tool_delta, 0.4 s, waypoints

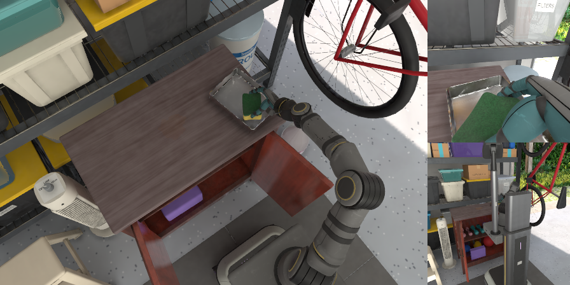R 141 1076 563, -67 74 1, 2 0 100, 77, tips 13 -7 104, 17 83 105, 4 83 105. Camera 1863, 0 93 36, 100 0 0

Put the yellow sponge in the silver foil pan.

R485517513500500500485t500504501i500499500m500498500
